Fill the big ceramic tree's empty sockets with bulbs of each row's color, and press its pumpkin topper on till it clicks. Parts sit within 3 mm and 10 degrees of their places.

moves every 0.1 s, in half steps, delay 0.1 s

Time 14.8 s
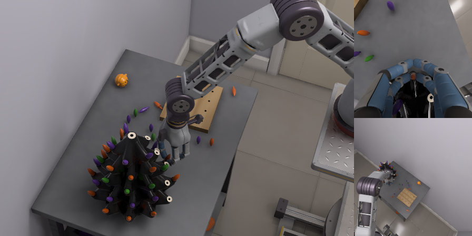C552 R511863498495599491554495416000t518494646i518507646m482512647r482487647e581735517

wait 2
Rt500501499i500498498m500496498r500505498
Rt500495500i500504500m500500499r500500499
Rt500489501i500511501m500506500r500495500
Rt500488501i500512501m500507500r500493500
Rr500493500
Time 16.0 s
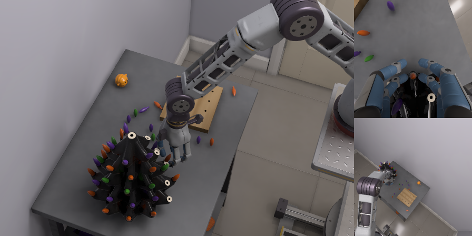C552 R511863498495599491554495416023t518480647i518520647m482520646r482480646e581735517

R513472511
R522462518502496500500
R531462525508486497500
R535476528515472494500
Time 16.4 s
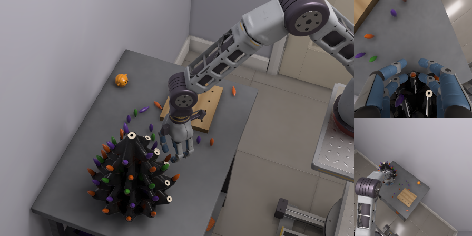C552 R514858500495600491554495416023t518480647i518520647m482520646r482480646e585731518

R542494533525458493500
R549502539533446490500
R555502542537438488500
R555502544537434488500
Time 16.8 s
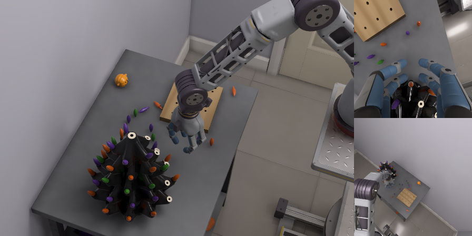C552 R522855507500600506574504433024t518480647i518520647m482520646r482480646e589728517

R557504544537434488500
R556506546537434486500
R553504542537436486500
R551502541533442486500
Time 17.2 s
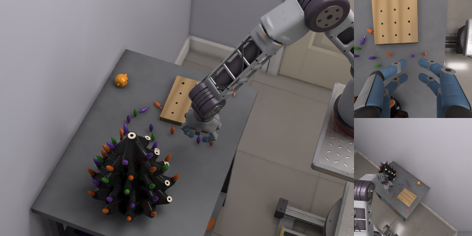C552 R534856517500595531596508475024t518480647i518520647m482520646r482480646e593725514

R542508531527452489500
R529520525519466490500
R518534514513478492500
R509542507
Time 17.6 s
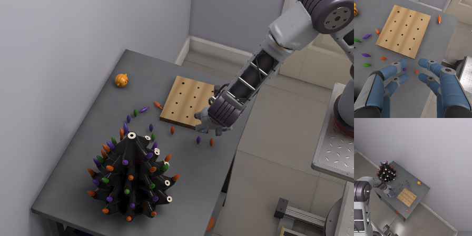C552 R542858524494588547599501510024t518480647i518520647m482520646r482480646e596724511

R502540502
R500528500
R500514500
R500506500
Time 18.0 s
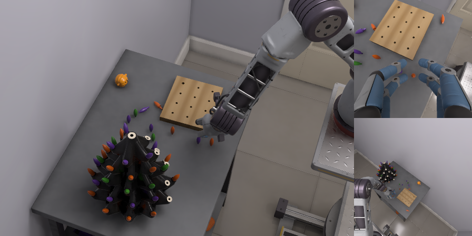C552 R543865525493587550599499514024t518480647i518520647m482520646r482480646e591728509

hold
hold
hold
R500506500
R500514500
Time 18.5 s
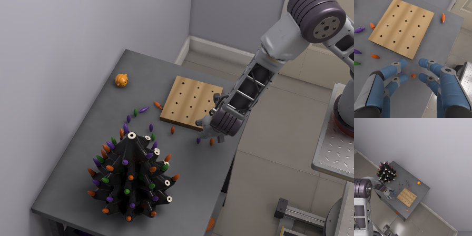C552 R543866525493587550599500514024t518480647i518520647m482520646r482480646e590729509

R500526500
R500534500
R500534500
R500526500
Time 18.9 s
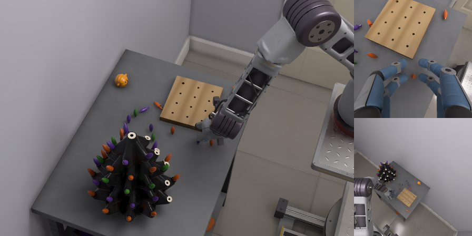C552 R543870525493587550599500514024t518480647i518520647m482520646r482480646e587732508

R500516498
R500510498
R500506500
hold
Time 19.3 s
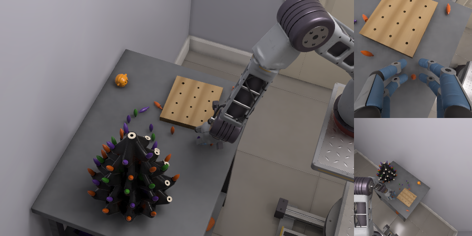C552 R543874525493587550599499514024t518480647i518520647m482520646r482480646e585735507

hold
hold
Rt500504500i500496500m500497500r500503500
Rt500506500i500495500m500495500r500504500
Rt500506500i500495500r500504500
